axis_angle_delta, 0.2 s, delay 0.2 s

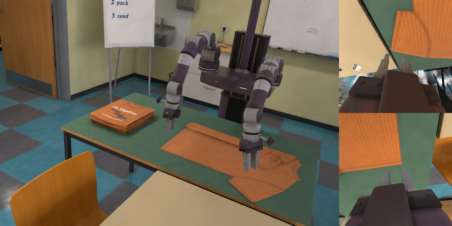R 544 -183 126, -1 0 -100, 100 1 -1, 32. L 653 268 135, 14 21 -97, -86 52 -1, 36. Base. Camera 1775 386 820, -83 -39 -41, -46 88 10

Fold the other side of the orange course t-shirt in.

right position: 0.0 0.0 -4.5; rotation: -0.07 1.00 0.00 0.1
left position: 0.1 0.0 -4.4
base: 0.0 0.0 0.0
